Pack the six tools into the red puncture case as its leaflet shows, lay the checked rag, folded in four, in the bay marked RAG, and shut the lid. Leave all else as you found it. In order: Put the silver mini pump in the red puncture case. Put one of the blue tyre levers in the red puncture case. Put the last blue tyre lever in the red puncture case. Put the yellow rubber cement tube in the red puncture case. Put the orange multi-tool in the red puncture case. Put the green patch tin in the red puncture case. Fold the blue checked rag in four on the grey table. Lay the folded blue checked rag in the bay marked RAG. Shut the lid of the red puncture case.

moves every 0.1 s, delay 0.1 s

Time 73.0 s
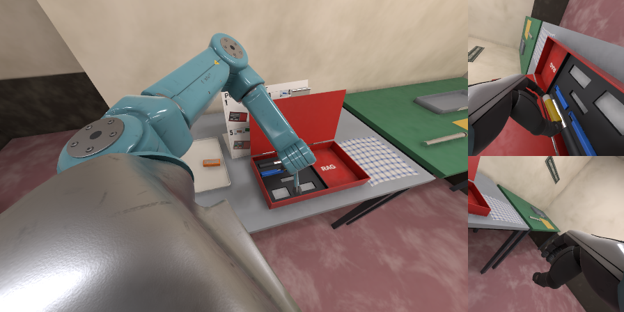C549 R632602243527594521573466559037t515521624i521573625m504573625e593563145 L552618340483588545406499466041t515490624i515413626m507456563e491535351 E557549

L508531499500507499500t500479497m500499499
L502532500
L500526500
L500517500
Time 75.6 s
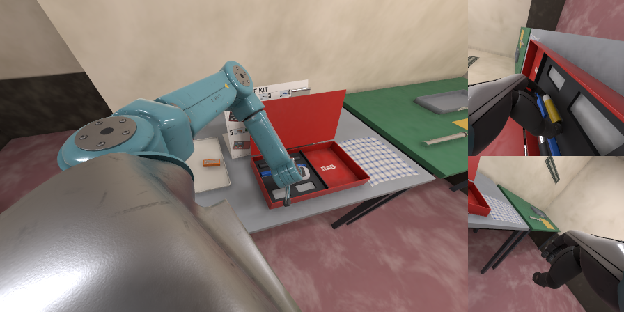C549 R632602243527594521573466559037t515521624i521573625m504573625e593563145 L554637339488588546404501473045t514493624i515410626m507455562e495548349 E557549

Lt501506500i500497500m500502507
Lt501504500i500499500m500501508
Li500501500m500500507
Lm500500505
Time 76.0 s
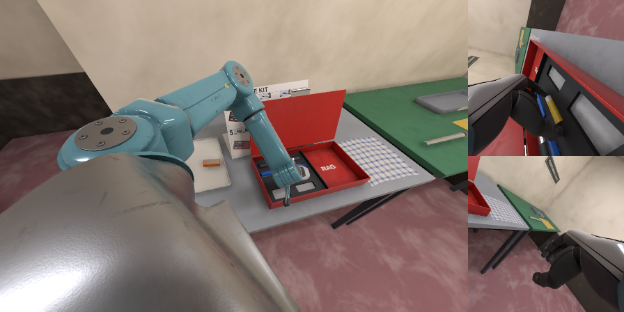C549 R632602243527594521573466559037t515521624i521573625m504573625e593563145 L554637339488588546404501473052t515499624i515407626m507457569e495548349 E557549

L500499500
L500493500
L500481500
L500468500
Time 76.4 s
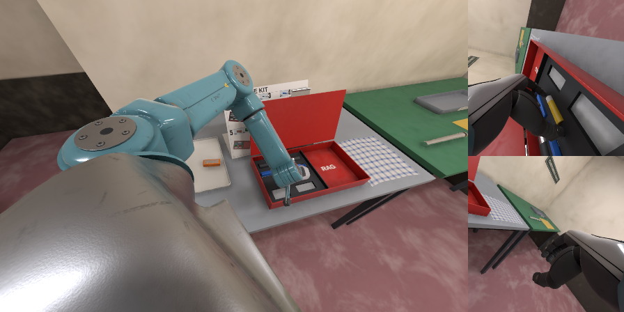C549 R632602243527594521573466559037t515521624i521573625m504573625e593563145 L554636339488588546404501473052t515499624i515408626m507457574e494547349 E557549

L499457499e490470505
L494457500499495500500e491471503
L485468500498488500500e490480503
L479480499497483500500e492492502
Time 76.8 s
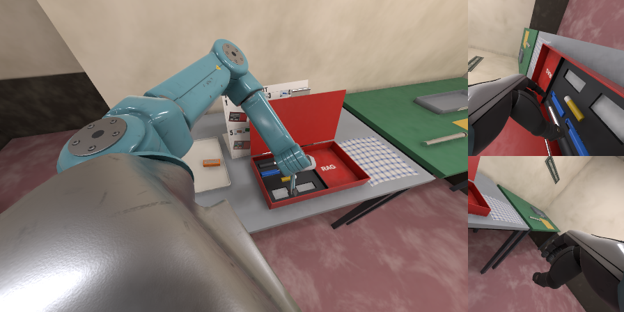C549 R632602243527594522573466559037t515521624i521573625m504573625e593563145 L554620339487588545404501471052t515499624i515408626m507457574e490536351 E557549

L478487499497481499500
L478491500498481499500
L478494500498482499500
L477495499497482498500
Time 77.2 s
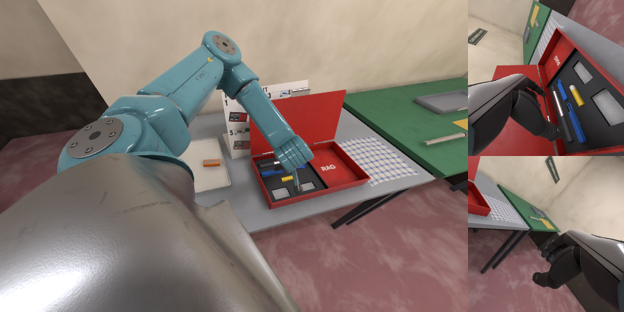C549 R632602243527594522573466559037t515521624i521573625m504573625e593563145 L544613339478590537415501447052t515499624i515408626m507457574e487534352 E557549

L477495500497481498500
L477496500498481498500
L477497500498482498500
L476497500498482498500
